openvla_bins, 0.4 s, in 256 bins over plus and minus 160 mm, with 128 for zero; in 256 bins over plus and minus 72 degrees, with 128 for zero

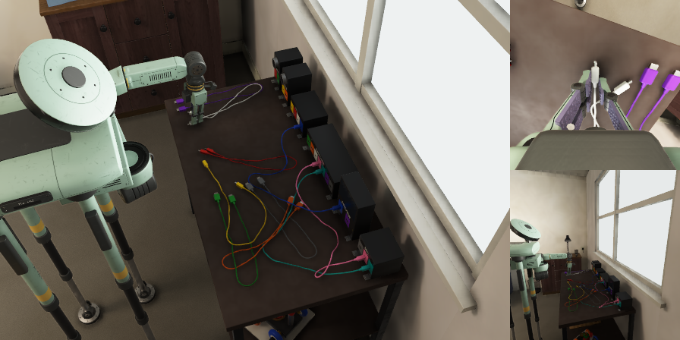R -226 -199 2059, -7 69 72, -53 -64 55, 11. Base. Camera 1483, -3 -64 -77

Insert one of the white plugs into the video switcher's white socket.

155 113 79 129 143 147 1 128 128 128
